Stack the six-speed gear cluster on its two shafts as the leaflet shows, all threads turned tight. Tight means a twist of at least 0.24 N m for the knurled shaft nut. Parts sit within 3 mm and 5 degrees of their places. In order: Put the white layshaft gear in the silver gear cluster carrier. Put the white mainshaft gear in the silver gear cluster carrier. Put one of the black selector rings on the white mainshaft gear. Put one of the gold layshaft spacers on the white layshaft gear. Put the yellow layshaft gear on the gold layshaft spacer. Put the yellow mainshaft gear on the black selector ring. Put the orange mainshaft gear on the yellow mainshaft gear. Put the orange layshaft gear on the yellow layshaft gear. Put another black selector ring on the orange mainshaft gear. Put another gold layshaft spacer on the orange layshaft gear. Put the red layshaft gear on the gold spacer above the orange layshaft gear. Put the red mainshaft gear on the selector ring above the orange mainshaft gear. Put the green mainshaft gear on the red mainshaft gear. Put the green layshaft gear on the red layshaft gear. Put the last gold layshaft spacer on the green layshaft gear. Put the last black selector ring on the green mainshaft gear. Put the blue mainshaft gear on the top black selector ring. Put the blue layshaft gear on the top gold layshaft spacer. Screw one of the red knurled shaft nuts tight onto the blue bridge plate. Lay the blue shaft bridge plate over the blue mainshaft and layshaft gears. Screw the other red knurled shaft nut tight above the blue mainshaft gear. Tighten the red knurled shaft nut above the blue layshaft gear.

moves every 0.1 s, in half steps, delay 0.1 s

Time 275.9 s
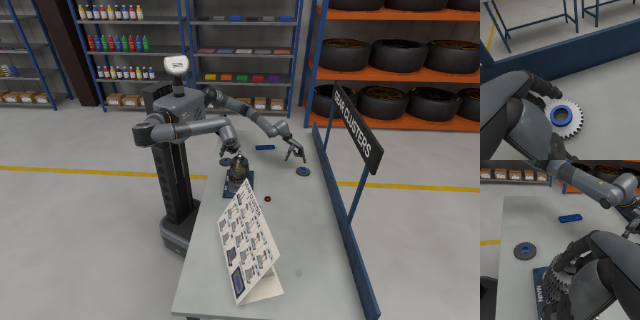C536 R482690536462591518559509580029t517515623i526577625m506544575r487540567e402635486 L588733581494591458400495502068t517511622i529396624m506456575r487460567e508692675

L544522509
L523510506
hold
hold
L499500498500498500500
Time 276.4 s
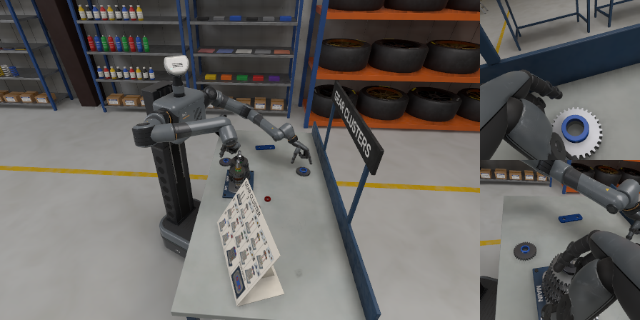C536 R482690536461591518559509580029t517515623i526577625m506544575r487540567e402635486 L596737583497591458400496497068t517511622i529396624m506456575r487460567e509693669

hold
hold
L506512494
L513524487
L515536483e506502472
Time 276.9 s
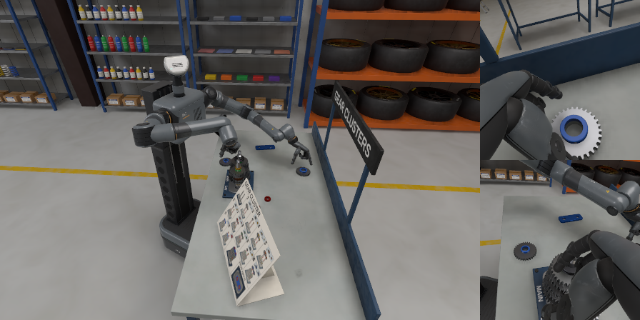C536 R481690536461591518559509580029t517515623i526577625m506544575r487540567e403635486 L597740582497591458400495496068t517511622i529396624m506456575r487460567e509694668

L513542484e503506472
L511542491
L504538495
L500528500
L499520503
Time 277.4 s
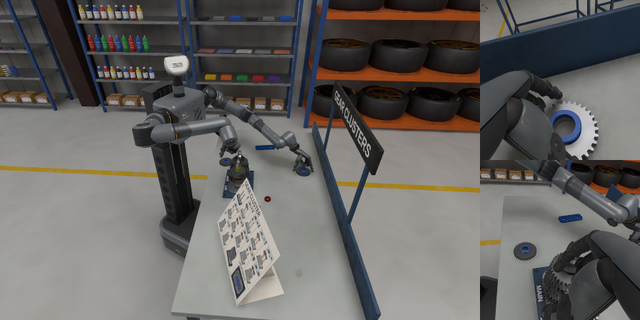C536 R482690536461591518559509580029t517515623i526577625m506544575r487540567e402635486 L599750579497591458400495496068t517511622i529396624m506456575r487460567e510696661

L500512500
hold
hold
hold
L500498500t500491501i500505501
L500496500
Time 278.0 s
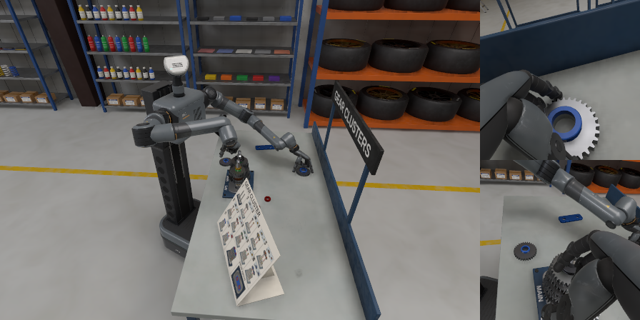C536 R481690536462591518559509580029t517515623i526577625m506544575r487540567e403635486 L599752579498591458400496496068t517511622i529396624m506456575r487460567e509697660

Lt500492501i500505501
Lt500494500i500505500
Lt500495500
Lt499500500i500505500
Li500506500
hold
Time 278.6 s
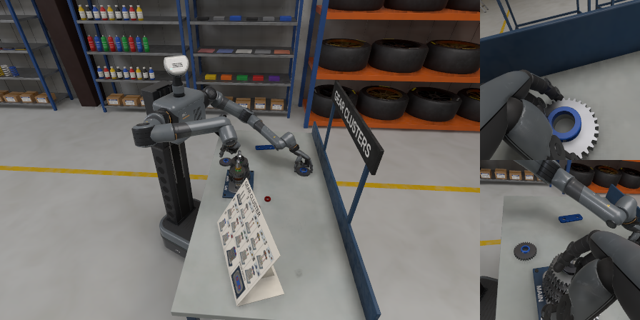C536 R481690536461591518559509580029t517515623i526577625m506544575r487540567e402635486 L599751579498591458400496496055t517501623i528404625m506456575r487460567e509697660

R499500498 Lt500490501i499508501
R492496491 Lt501475500i498522501m500500497r500500497
R485492481 L498504501t502461497i497536498
R480490473 L498506501t503459495i497540496m500500497r500500497
R475488469 Lt503459495i497540495m500500497r500500497
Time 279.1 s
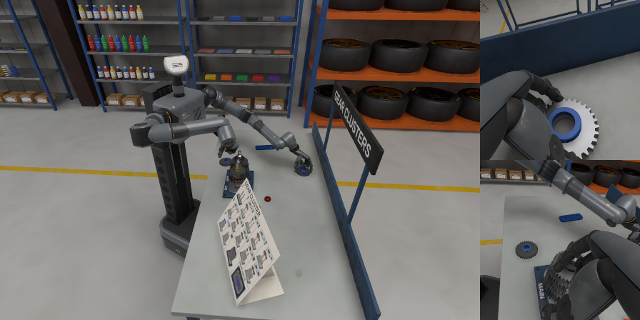C536 R479689533462591518559509580029t517515623i526577625m506544575r487540567e400635486 L599751579498591458400496496051t516499624i528407625m506456572r487460564e509697660

R472486466 L500508500m500500497r500500497
R470484462 Lm500500497r500500497
R468482456 L501510502m500500497r500500497
R466482453
R468484456 Lm500500497r500499497
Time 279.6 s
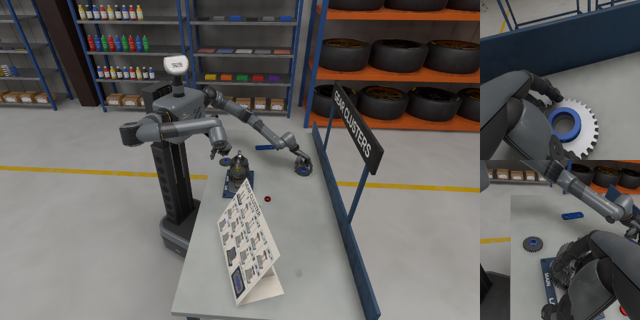C536 R470684523462591518560509580029t517515623i526577625m506544575r487540567e390634486 L599751579497590457400495496050t516498624i528407625m506456568r487459560e509697660

R472486461 L499508503
R475486466 L498494501
R477488469 L494474499m500499498r500499499
R479490476 L478448496499504498500
R481490482 L456428491499510498500t509461495r500499499
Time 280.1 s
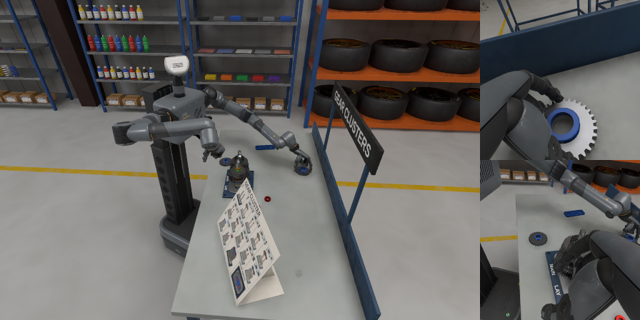C536 R463681513462591518560509580029t517515623i526577625m506544575r487540567e382633487 L598748579497591458400495496050t512497624i528407625m506456564r487458557e509697661

R486494490 L440426489499522498500e502476549
R493498497 L433430487499532498500e503470548
L432440485500538500500e502472542
L431446483500538500500e503472537
L431446483500538500500e502470532
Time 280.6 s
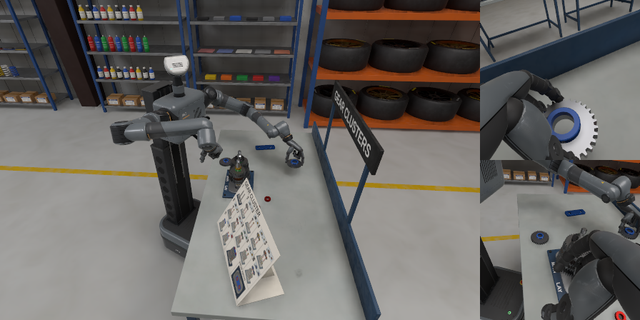C536 R461680511461590518559510580029t517515623i526577625m506544575r487540567e380633488 L581732575488591460402496521051t514498624i528407625m506455564r486457556e509691673

L430444484498538501500e503470527
L428446483498538501500e504470521
L428448483500538500500
L430446484500540500500t508460495
L428446483498540501500
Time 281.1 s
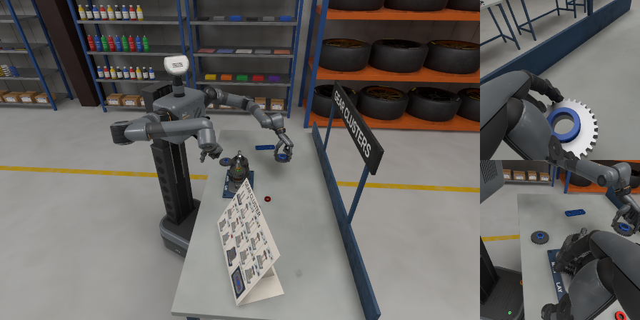C536 R461680511461590518559510580029t517515623i526577625m506544575r487540567e380633488 L561719571475591467416496554051t514498624i528407625m506455564r486457556e510684680

L430446482498538501500
L428446483500538500500
L430448484500538500500
L430448482498538501500
L430448482498538501500
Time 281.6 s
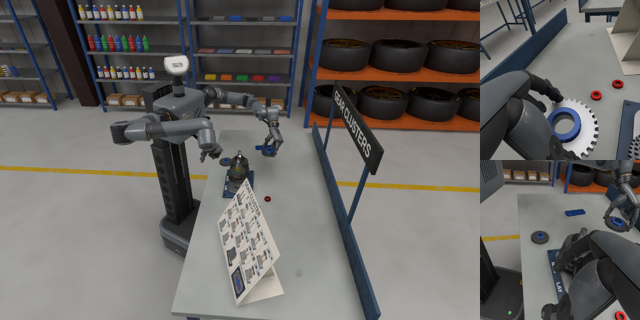C536 R461680511461590518559510580029t517515623i526577625m506544575r487540567e380633488 L541706567464591478440496580051t516498624i528407625m506455564r486457556e511678681

L430448482500536500500
L428448483501534502500
L431450483498532501500
L442458486498522501500
L458470492
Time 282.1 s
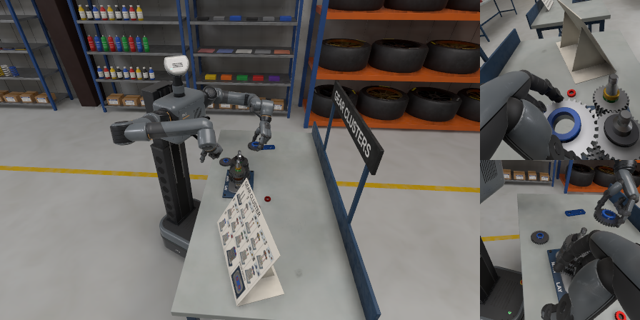C536 R461680511461590518559510580029t517515623i526577625m506544575r487540567e380633488 L522693563459591490468496595051t516498624i528407625m506455564r486457556e515675676

L476482497500502500500
hold
hold
hold
L485496496
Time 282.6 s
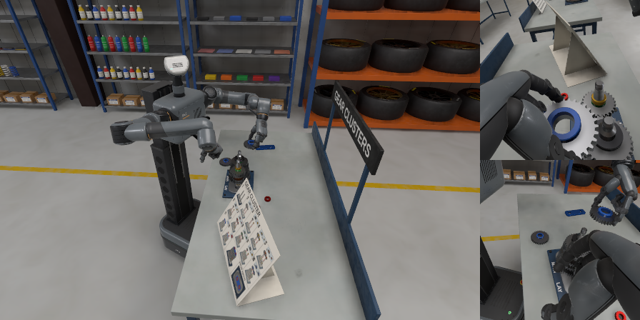C536 R461680511461590518559510580029t517515623i526577625m506544575r487540567e380633488 L518690562459591491470496595051t516498624i528407625m506455564r486457556e515674674

L467496491
L452496486
L447496485
L450496486502500499500
L456500488t508460495
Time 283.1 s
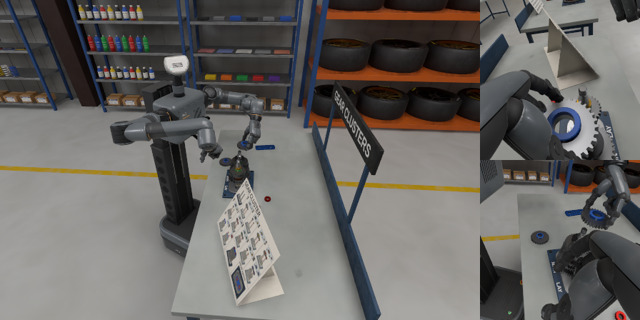C536 R461680511461590518559510580029t517515623i526577625m506544575r487540567e380633488 L507690559459591491470496595051t516498624i528407625m506455564r486457556e516675673

L468512492
L481522496
L492528498
L497530499
L500528500
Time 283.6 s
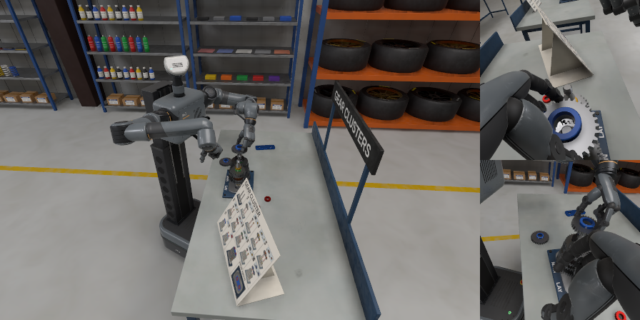C536 R461680511461590518559510580029t517515623i526577625m506544575r487540567e380633488 L501696557459591492470495595051t518498624i528407625m506455564r486457556e515678671

L498526501
L499524503
L498522501
L500520500
L500520500t505459495
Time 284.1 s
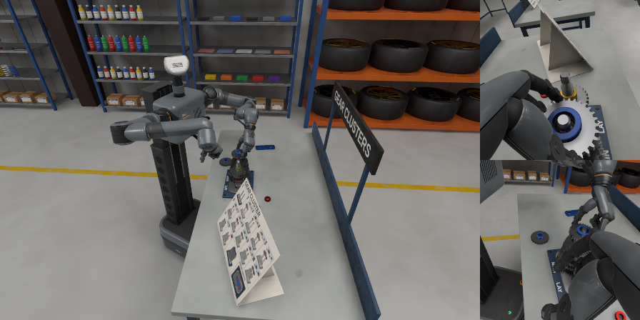C536 R461680511461591518559510580029t517515623i526577625m506544575r487540567e380633488 L501704557459591492470495595051t518498624i528407625m506455564r486457556e514681673

L500520500
L498516501
L498508501
hold
hold
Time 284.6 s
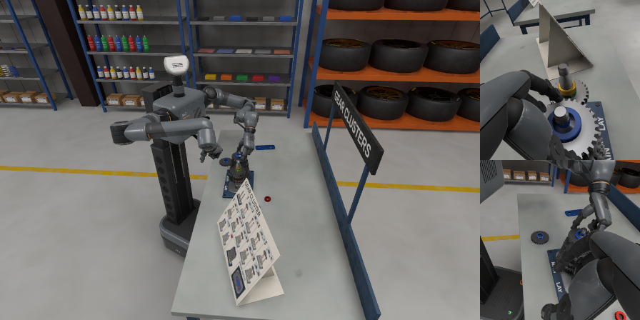C536 R461680511461591518559510580029t517515623i526577625m506544575r487540567e380633488 L501708557459591492470496595051t517498624i528407625m506455564r486457556e513683673

R511510502500502500500t500497500i500503500 L500500500t503479500i498521500
R524520503499506498500 Lt499500500i500501500
R532528505498510497500 Lt500501500i500499500
R534532508498514494500e509498499 L502498499t500501500i500499500
R537534509497520492500 Lt500501500i500498500
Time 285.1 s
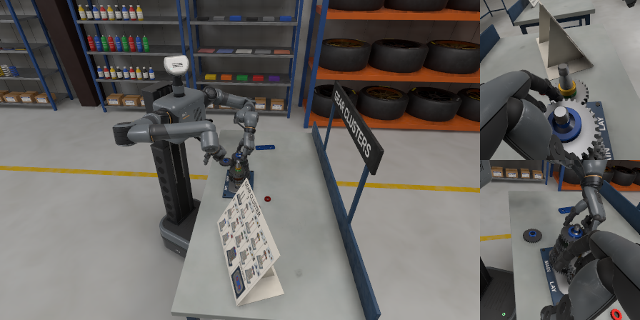C536 R466685512464591519564509576033t517513623i527580625m506544575r487540567e382634487 L501709557459591492470495595054t516501624i528405625m506455564r486457556e513683673

R539534508494522492500 L502496499t500501500i500498500
R540536509494524492500 L506484501t501508499i501492499m500501504r500501504e506486501
R540536509494526492500 L509468503t501510498m500501507r500501505
R540538509494526492500 L510452508t501508499m500501507r500500506
R542536508494524492500 L511444512i500499500m500500506r500501506
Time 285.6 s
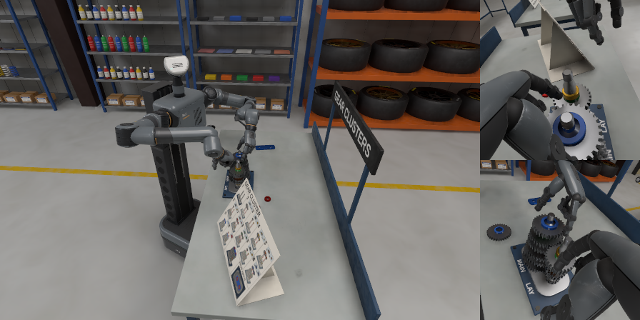C536 R478695514475594522580507560033t517513623i527580625m506544575r487540567e385635487 L503703557459591492470495595067t517510622i529397624m506456569r487458560e514681673

R540536507493524493500 L513454520500502500500m500500505r500501505
R539538508493526493500 L517470529t500499500
R540538507493526493500 L528492546500508500500r500501502
R540538502491524494500 L535514561500516500500
R540538502491524494500 L542530570500524500500
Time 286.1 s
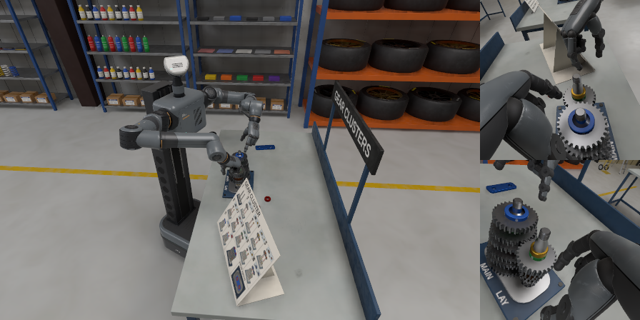C536 R490705516486597521592505539033t517513623i527580625m506544575r487540567e388637485 L508696566459591493475496597068t517511622i529396624m506457575r487460566e514675678

R539540498491526494500 L544538577501528502500
R539540493491526494500 L534538580499528503500
R539540491491526494500e528504498 L521532582500528500500
R537540487489526495500e529512497 L501522574500526500500
R538538485489524495500e528522496 L482516563500522500500
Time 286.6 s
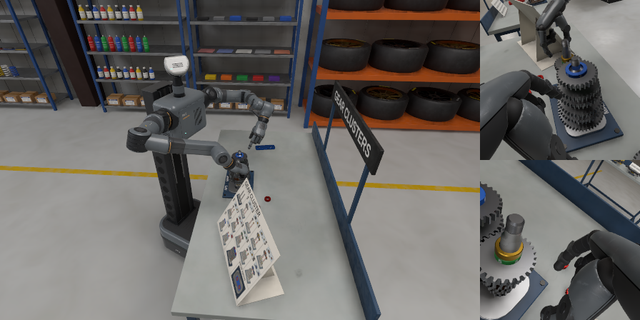C536 R501716514494599516599503516033t517513623i527580625m506544575r487540567e395640484 L517705588459591503500496600068t517511622i529397624m506457575r487460567e507675691

R534540480491524497500e529524497 L461526550500522500500
R534538475491526497500 L447540540503524501500
R532538472491526497500 L438554529503526501500
R528538467491526497500 L431564522500528500500
R526534463491524497500 L429570516500530500500
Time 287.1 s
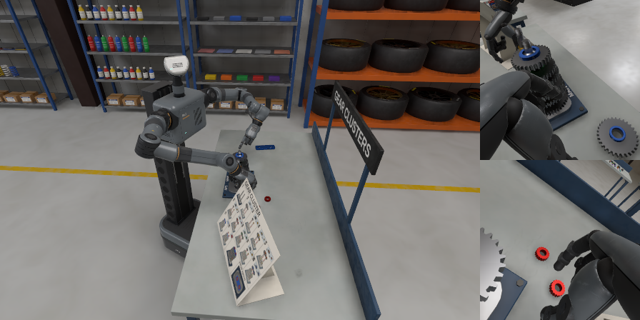C536 R511727508499600508600501493033t517513623i527580625m506544575r487540567e404646484 L504716600461591513523496597068t517511622i529397624m506457575r487460567e500675700

R526532463489522498500 L431570512501530502500
R524530465492520498500 L435566507501526502500
R521528467494516499500 L442562507500522500500e494524494
R516522470496510501500 L454548507500514500500
R512518475497506499500 L464534504
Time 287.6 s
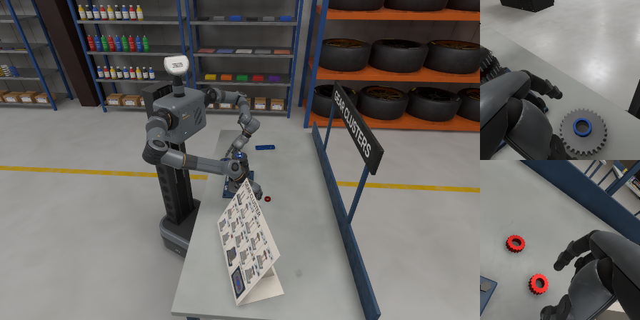C536 R517735498501600501597499475033t517513623i527580625m506544575r487540567e410654484 L487734603464591523546496589068t517511622i529397624m506457575r487460567e497683699

R506512487 L482516502
R502502496 L496504501
hold
hold
hold
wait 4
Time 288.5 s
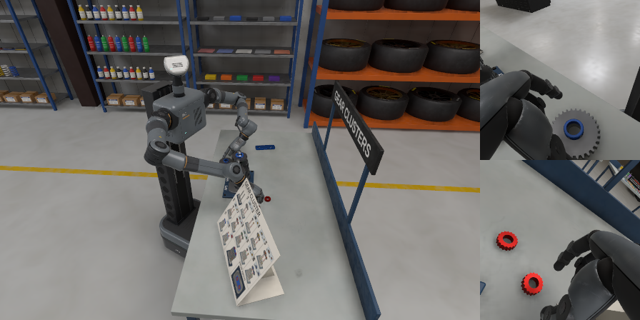C536 R519737495501600500596499473033t517513623i527580625m506544575r487540567e411656484 L483737604464591523546496589068t517511622i529397624m506457575r487460567e496685699

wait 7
R508512504 L492514496
R516524509 L484528494
R519534511 L481540493
R518540509 L483546492
R512540507 L488544493
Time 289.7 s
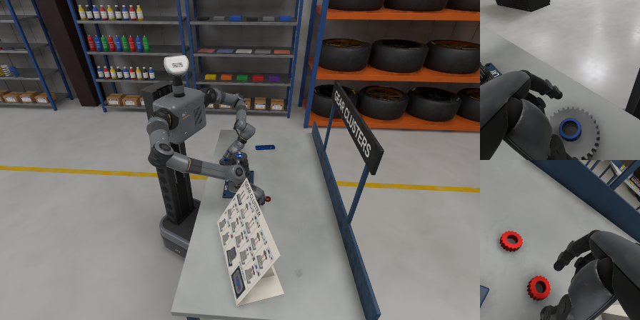C536 R522743497501600500596499473033t517513623i527580625m506544575r487540567e415660485 L480744602464590523546496589068t517511622i529397624m506457575r487460567e496688698

R505534504e513518506 L492538496
R501526502 L496530498
R500518500 L497520499
L500512500
hold
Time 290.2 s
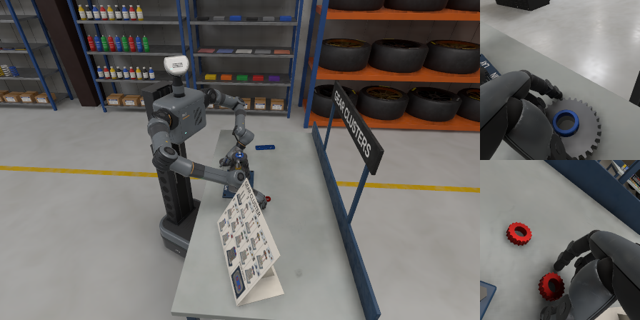C536 R523750498501600500596499473033t517512623i527580625m506544575r487540567e418665487 L479752601464590523546496589069t517511622i529396624m506457575r487460567e494693697

L501502502
Rt500500501
hold
hold
Lt499499500
Rt501500500
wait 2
R500502500t501503500i500497500 L501500502t499491503i499506502
R497498499t500504500i499495500 L500496500t499489502i499508501
